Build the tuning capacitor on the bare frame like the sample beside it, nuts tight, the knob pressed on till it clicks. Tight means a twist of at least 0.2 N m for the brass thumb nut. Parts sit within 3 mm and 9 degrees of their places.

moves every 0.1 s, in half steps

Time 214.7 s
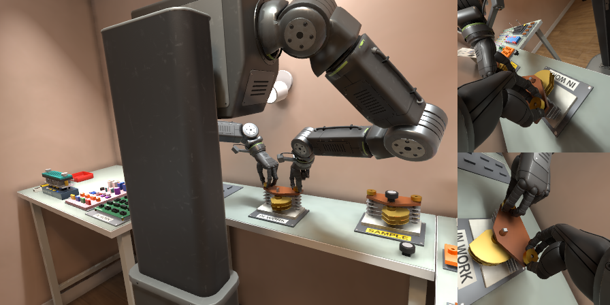C512 R551578475500600500509500600014t506527603i523553605m504554606r492534548l482534544e591521390 L527578493501600500443500582015t513475603i522448605m504447605r492466548l482466543e444517500

Lr499499499l500499499
R504498495499514498500 L494498501500512500500
Rt517543469r499501499
hold
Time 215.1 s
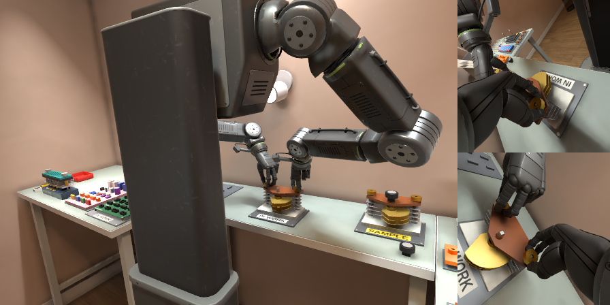C512 R551578476500600500518500598013t506527603i524552605m504554606r491536547l482535543e588524389 L527578493502600500451501587015t514475603i522448605m504447605r491465547l482465542e447516500

Rt518543468i492472484
hold
hold
Rt510526489i495484494m500482492 L499498498501488502500t502475490i496516494m500516493
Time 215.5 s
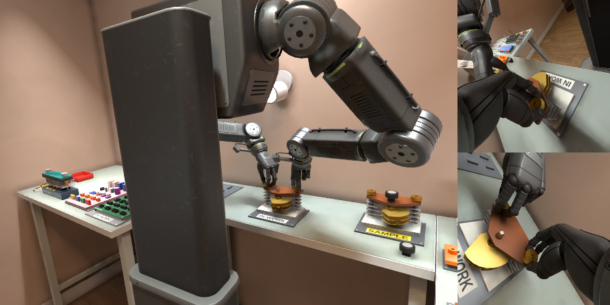C512 R551578476500600500518500598014t507527603i523553605m504554606r491536547l482535543e588524389 L527578493501600500451501587015t513475603i522448605m504447605r491465547l482465542e447516500

R502498496499498498500t499500500i500499500m500499500 L501498494501476502500t500501500i500501500m500501500
R503498501499478498500t499499500i500501500m500501500 L501498494501468502500i500499500m500499500
R500500504497454499500t499499500i499501500m499501500 L502500496503460501500t501501500i500498500m501498500
R500500504498432501500t500499499i499502499m500501499 L503500498500444500500t501500500i500498500m500498500
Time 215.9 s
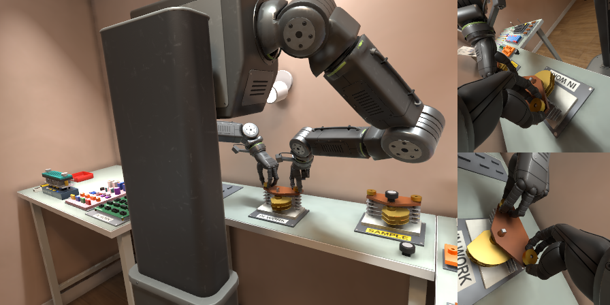C512 R551578476501600499503501600019t506523604i524555605m504556607r491536547l482535543e590522390 L527578493500600501436500576021t512479604i522446606m504445605r491465547l482465542e444517500

R498500504498416501500t500499499i500502499m500502499 L502500499500428500500t501500499i500497500m500497500
R498498501498410501500t503493500i499508500m500508499r500500501l500500502 L502498499499414498500t501505500i500491500m501492500r500500502l500501503
R497498499500406500500t505492500i498507500m501509499r500498505l500499503 L499498498501408497500t501505500i498493500m501494500r500501503
R499496498501406502500t506494501i497505501m501506500r500499504l501498505 L499498498501406497500m501496500r500501506l501502505
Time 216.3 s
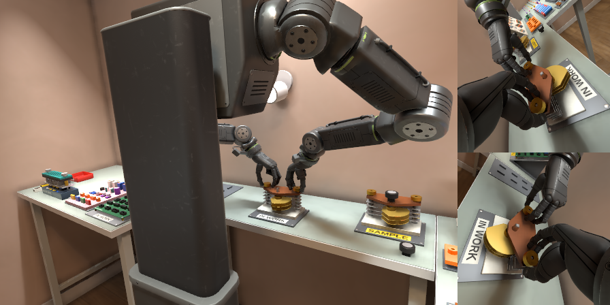C512 R550578476502600499454502589034t510516604i522561605m505564605r491535550l481534545e597513395 L528578493500600501408500538033t513484604i521438606m504438606r491465549l481466545e436519497

R502496499501410502500t504503501i497496501m501496500r500499507l501498506 L499498498501412497500t500497501i498506500m501504500r500501507l501501506
R503496501501436502500i498495500m500495500e521446553 L500496500499436498500t500494501i499506500m501505500
Rt501506501i499494500m500495500 L500498500499464498500i499507500m501505500
Rt500505500i500493500m500495500 Lt500494500i500507500m500506500
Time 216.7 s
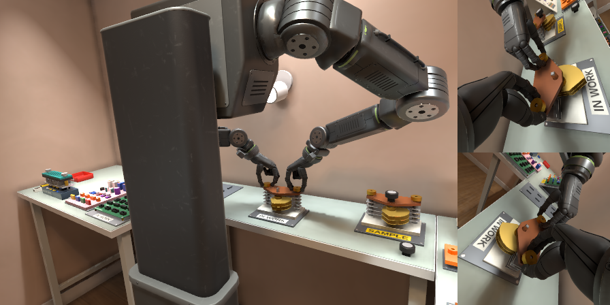C512 R551578476501600500427501568025t513520605i520556605m505559605r491534555l482532550e602504403 L528578493500600500400500505024t513480605i520445606m505443606r491466555l482467550e431523492

R499498498t500505500i500495500m500495500 L499498498t500499500i500506500m500506500
Rt500501500i500499500m500495500 Li500503499m500506499
Rm500495499 Li500501499
Rt500503499i499496499m500499499 Lt502476493i498513496m499509496r500500499l500500499
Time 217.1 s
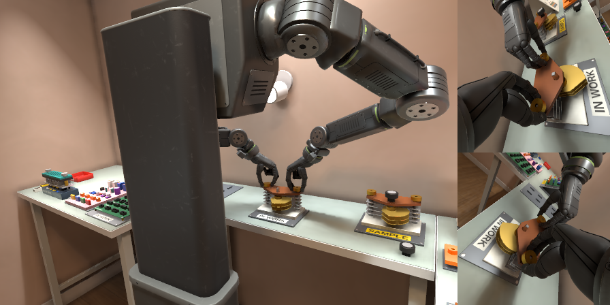C512 R551578476501600500427501568022t513521605i520556606m505554606r491534556l482533550e602503403 L528578493501600500400501504021t513481605i520447606m505448606r491466556l482467550e431523491

Rt502523492i498486496m500491496r500500499l500500499 Lt505458479i496522491m499518490r500500497l500500498
Rt504538482i497478492m499484492r500500497l501500498 Lt506456475i496524489m499520488
R499498498500502500500t505539480i496478491m499482491 L498498497502502499500t506461480i494522490m500516491l501500498
R501498497500510500500t505539480i495478491l501500498 L498498497502512499500t508458475i491522489m502519489r500500498l501499498
